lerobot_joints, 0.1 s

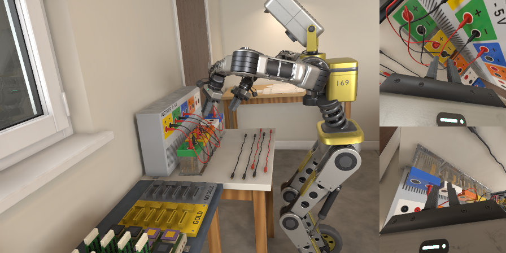R joints 95 74 -107 127 64 -46 12, 444 -229 164, 52 29 -80, -71 67 -21, 22. L joints 113 38 -109 108 81 -68 -72, 505 129 242, 44 -5 -90, 51 -81 29, 22. Torso joints 371. Base. Camera 144 1418 579, 31 -91 -29, -95 -29 -11
{"right_j1.pos": 95.0, "right_j2.pos": 74.1, "right_j3.pos": -107.3, "right_j4.pos": 126.7, "right_j5.pos": 64.2, "right_j6.pos": -46.4, "right_j7.pos": 12.0, "right_grip.pos": 20, "left_j1.pos": 112.5, "left_j2.pos": 38.0, "left_j3.pos": -109.1, "left_j4.pos": 108.3, "left_j5.pos": 80.9, "left_j6.pos": -68.2, "left_j7.pos": -71.9, "left_grip.pos": 20, "t1.pos": 371.1, "forward.pos": 0.0, "left.pos": 0.0, "turn_left.pos": 0.0}

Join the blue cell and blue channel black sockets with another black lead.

{"right_j1.pos": 98.5, "right_j2.pos": 69.7, "right_j3.pos": -109.0, "right_j4.pos": 126.2, "right_j5.pos": 68.9, "right_j6.pos": -54.0, "right_j7.pos": 7.5, "right_grip.pos": 20, "left_j1.pos": 113.8, "left_j2.pos": 39.1, "left_j3.pos": -111.1, "left_j4.pos": 111.7, "left_j5.pos": 80.6, "left_j6.pos": -72.3, "left_j7.pos": -63.5, "left_grip.pos": 20, "t1.pos": 371.3, "forward.pos": -0.1, "left.pos": 0.0, "turn_left.pos": 0.0}
